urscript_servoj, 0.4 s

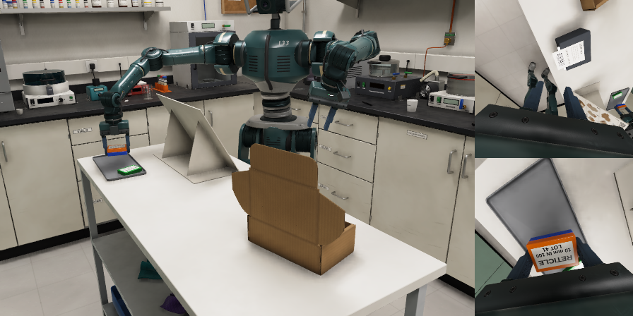R joints 90 65 -119 65 -77 64 -37, 465 -538 62, 0 0 -100, -55 83 0, 75. L joints 102 34 -111 48 -55 92 -151, 578 286 251, -15 -30 -94, 32 -92 24, 40. Torso joints 486. Base. Camera 1786 485 555, -89 -34 -32, -35 94 -3
servoj([1.5627, 1.1319, -2.0783, 1.1260, -1.3385, 1.1130, -0.6430]) # right
rq_move(82) # right
servoj([1.7794, 0.5969, -1.9322, 0.8343, -0.9533, 1.6047, -2.6385]) # left
rq_move(161) # left
set_torso([0.486])
set_base([0.000, 0.000, 0.0000])

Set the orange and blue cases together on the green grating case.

servoj([1.5296, 1.0130, -2.0207, 1.0524, -1.3432, 1.1454, -1.0815]) # right
rq_move(95) # right
set_base([0.000, 0.000, 0.0002])
